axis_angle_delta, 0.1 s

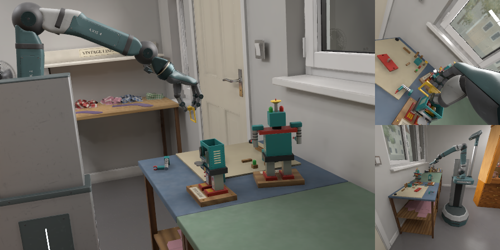R 85 -489 295, 0 -10 -100, 2 -99 10, 13, tips 15 32 124, 24 60 125, 6 60 125. Base. Camera -1316 -156 557, 95 -22 -22, -24 -97 -8

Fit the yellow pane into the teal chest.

position: 0.1 0.0 0.0; gripper: 0.0; thumb: 0.1 1.5 -0.4; index: -0.1 -0.7 -0.2; middle: 0.0 -0.8 -0.3
base: -4.8 0.0 -0.1
